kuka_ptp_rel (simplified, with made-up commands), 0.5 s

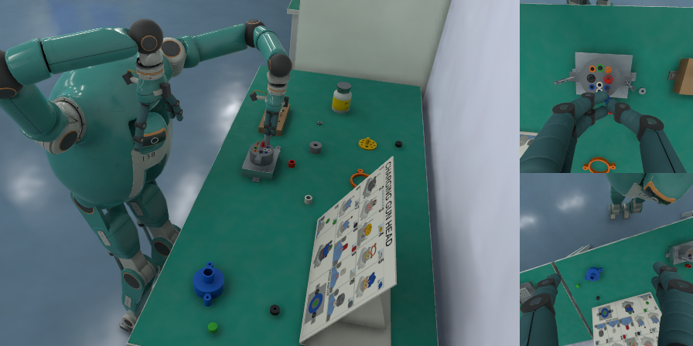R joints -7 147 55 101 -34 94 139, 322 -187 395, 0 0 -100, 0 100 0, 126, tips 0 -75 146, 12 74 147, -12 74 147. L joints 75 80 -52 114 100 -92 -22, 412 271 143, -3 -9 -100, -26 96 -8, 0, tips 0 8 145, 12 -6 147, -12 -4 145. Torso joints 469. Base. Camera 968 -936 1067, -34 69 -64, 89 46 3

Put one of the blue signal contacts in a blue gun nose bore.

L: PTP_REL {A1 -0.61, A2 -0.71, A3 -0.24, A4 -0.97, A5 0.34, A6 0.39, A7 -0.55}
